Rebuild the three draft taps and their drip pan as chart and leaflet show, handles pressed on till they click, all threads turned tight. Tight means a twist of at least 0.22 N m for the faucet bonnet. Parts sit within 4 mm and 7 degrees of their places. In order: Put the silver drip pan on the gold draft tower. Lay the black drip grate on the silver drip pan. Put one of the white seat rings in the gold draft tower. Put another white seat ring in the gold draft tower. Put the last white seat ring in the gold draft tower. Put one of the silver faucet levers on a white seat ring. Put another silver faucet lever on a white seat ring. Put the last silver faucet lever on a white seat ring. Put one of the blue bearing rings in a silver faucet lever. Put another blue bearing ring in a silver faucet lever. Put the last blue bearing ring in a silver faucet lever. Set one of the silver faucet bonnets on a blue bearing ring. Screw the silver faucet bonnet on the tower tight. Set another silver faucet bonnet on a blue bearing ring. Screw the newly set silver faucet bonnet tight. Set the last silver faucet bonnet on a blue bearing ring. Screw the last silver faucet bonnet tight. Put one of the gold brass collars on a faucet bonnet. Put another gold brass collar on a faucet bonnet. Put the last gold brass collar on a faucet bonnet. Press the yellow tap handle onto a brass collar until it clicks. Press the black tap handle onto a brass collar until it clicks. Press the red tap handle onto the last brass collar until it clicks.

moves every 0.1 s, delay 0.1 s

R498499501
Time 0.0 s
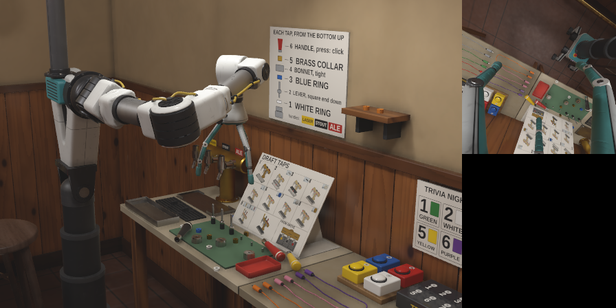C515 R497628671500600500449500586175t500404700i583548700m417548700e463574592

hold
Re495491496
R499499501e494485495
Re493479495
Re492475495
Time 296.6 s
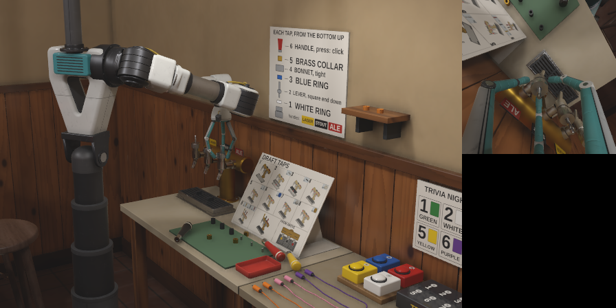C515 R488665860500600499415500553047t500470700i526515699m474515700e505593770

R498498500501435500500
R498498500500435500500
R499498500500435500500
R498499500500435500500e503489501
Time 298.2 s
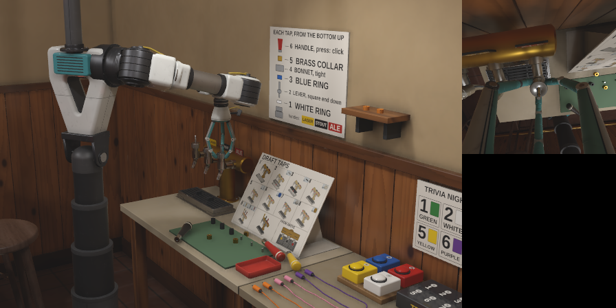C515 R488666860500600500490500401031t500478699i519511699m480511699e507585771

R499498499500512500500
R499498499500533500500
R499498499500552500500t500526491i468482486m533480485e499505499
R499498499500563500500t500525491i469484487m530480486
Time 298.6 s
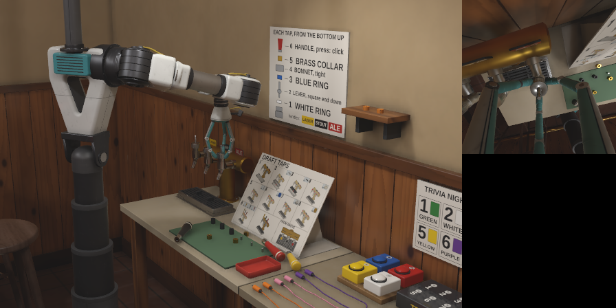C515 R488666860500600499469499405031t500478699i519510699m481512699e507586771

R499498499500566499500t500523492i471486488m528481488
R499498499500567499500
R498498499500567499500i472484488e498507499
R499498499500567500500m529481487
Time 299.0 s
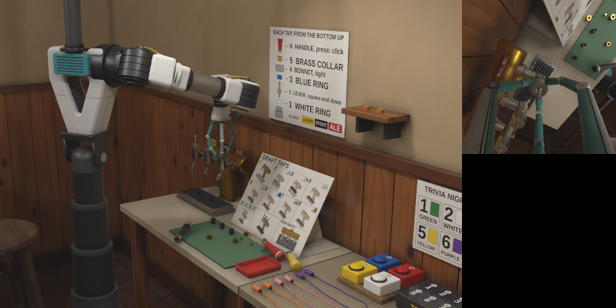C515 R488666860500600500411500454031t500479699i519511699m480511699e507588770

R499498499500567500500
R499498499500568500500
R499498499500568499500t500524492i469483487m530479486
R499498500500567499500t500522493i471485488m528480488
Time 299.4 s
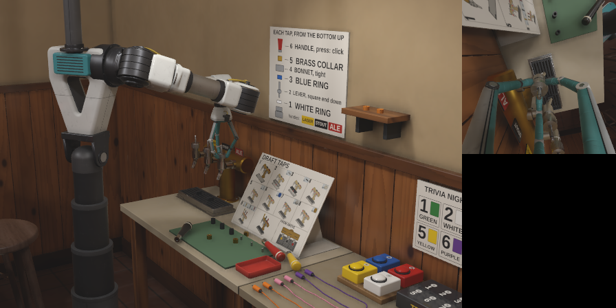C515 R488666860499600500405499532031t500479699i519511699m481512699e506591770

R499498500500567499500t500524492i469483487m530478487e497508500
R499498500500567500500t500527490i465481484m534476484
R499498500500568500500t500530488i461479481m537474481
R499498500500568500500t500532488i459478480m539473480
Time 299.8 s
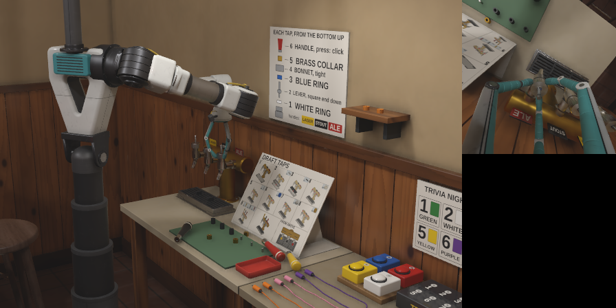C515 R488666860500600500457500590031t500479699i519511699m481511699e505595770

R499498499500568500500i459479480m538473480
R499498499500567500500i458480480e495510500
R499498499499555500500i457482480m535471481
R498498499499534500500i456485480m533469481
